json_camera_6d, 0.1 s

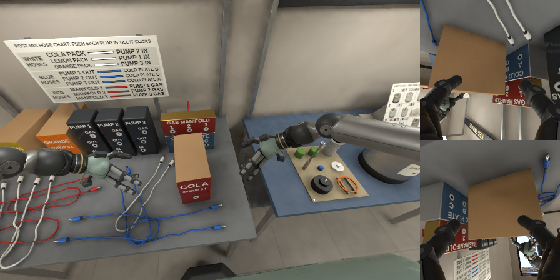R 139 61 698, -73 36 58, -17 73 -67, 81, tips 0 -52 145, 23 103 129, 0 47 146, -23 103 129. L -296 99 641, 63 17 76, -52 -63 58, 81, tips 0 51 145, 23 -102 129, 0 -47 147, -23 -102 129. Base. Camera 743, 0 -67 -74
{"right": {"position": [0.139, 0.061, 0.698], "rotation": [0.658, 0.584, 0.476, -0.166, 0.728, -0.665], "gripper": 0.081, "thumb": [0.000, -0.052, 0.145], "index": [0.023, 0.103, 0.129], "middle": [0.000, 0.047, 0.146], "ring": [-0.023, 0.103, 0.129]}, "left": {"position": [-0.296, 0.099, 0.641], "rotation": [-0.572, 0.760, 0.308, -0.524, -0.628, 0.575], "gripper": 0.081, "thumb": [0.000, 0.051, 0.145], "index": [0.023, -0.102, 0.129], "middle": [0.000, -0.047, 0.147], "ring": [-0.023, -0.102, 0.129]}, "base": [0.000, 0.000, 0.000]}

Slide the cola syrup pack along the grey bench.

{"right": {"position": [0.097, 0.080, 0.724], "rotation": [0.647, 0.528, 0.550, -0.036, 0.741, -0.670], "gripper": 0.072, "thumb": [0.000, -0.054, 0.145], "index": [0.023, 0.102, 0.129], "middle": [0.000, 0.045, 0.146], "ring": [-0.023, 0.102, 0.129]}, "left": {"position": [-0.257, 0.113, 0.676], "rotation": [-0.594, 0.708, 0.383, -0.408, -0.675, 0.615], "gripper": 0.073, "thumb": [0.000, 0.053, 0.145], "index": [0.023, -0.103, 0.129], "middle": [0.000, -0.046, 0.147], "ring": [-0.023, -0.103, 0.129]}, "base": [0.000, 0.000, 0.000]}
